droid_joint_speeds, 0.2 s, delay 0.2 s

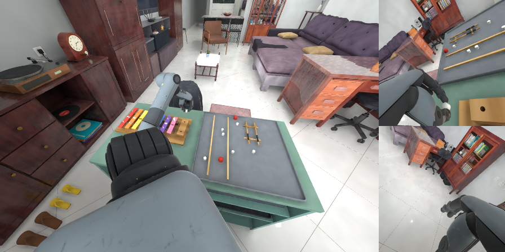R joints -31 69 75 126 94 -99 12, 335 -502 365, 0 0 -100, 100 0 0, 96, tips 17 -13 122, 29 106 123, 6 107 125, -18 107 121. L joints -9 38 49 101 63 -93 -38, 363 625 86, 0 0 -100, -98 19 0, 2, tips 17 -33 123, 25 -58 124, 6 -44 66, -13 -42 59. Torso joints 601. Base. Head 62 46. Camera 88 71 577, 33 61 -72, 88 -47 0

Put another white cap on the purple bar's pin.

[0.00, 0.00, 0.00, 0.00, 0.00, 0.00, 0.00, 0.00, 0.000, 0.000, 0.000, 0.000, 0.000, 0.000, 0.000, 0.000, 0.000, 0.000, 0.000, 0.000, -0.34, -0.25, 0.44, 0.28, 0.04, -0.04, 0.04, 1.00, 0.000, 0.000, 0.000, 0.000, 0.000, 0.000, 0.000, -0.005, -0.005, 0.000, 0.000, 0.000, 0.000, 0.000, 0.000, 0.00, 0.00, 0.00]
